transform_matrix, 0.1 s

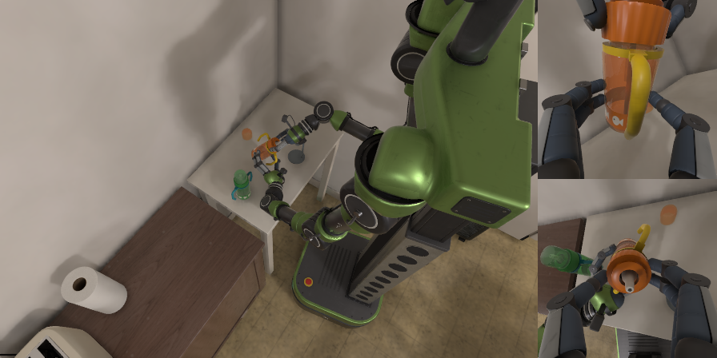R 456 -155 984, 65 13 -75, -7 -97 -23, 51, tips 0 -33 145, 12 35 147, -12 34 146. L 506 -139 914, 68 -67 30, -46 -71 -53, 55, tips 0 36 145, 12 -37 146, -12 -36 147. Camera 158 570 2048, 21 -46 -86, -92 -39 -2
right matrix: 0.757 -0.069 0.649 0.456 -0.204 -0.970 0.135 -0.155 0.621 -0.234 -0.748 0.984; gripper: 0.051; thumb: 0.000 -0.033 0.145; index: 0.012 0.035 0.147; middle: -0.012 0.034 0.146
left matrix: -0.568 -0.464 0.680 0.506 -0.218 -0.712 -0.668 -0.139 0.794 -0.528 0.303 0.914; gripper: 0.055; thumb: 0.000 0.036 0.145; index: 0.012 -0.037 0.146; middle: -0.012 -0.036 0.147

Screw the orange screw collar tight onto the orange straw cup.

right matrix: 0.565 -0.496 0.659 0.456 -0.736 -0.665 0.130 -0.156 0.373 -0.558 -0.741 0.983; gripper: 0.036; thumb: 0.000 -0.010 0.138; index: 0.012 0.014 0.142; middle: -0.012 0.015 0.142
left matrix: -0.570 -0.462 0.680 0.506 -0.219 -0.712 -0.667 -0.139 0.792 -0.529 0.304 0.914; gripper: 0.040; thumb: 0.000 0.012 0.139; index: 0.012 -0.017 0.142; middle: -0.012 -0.016 0.143
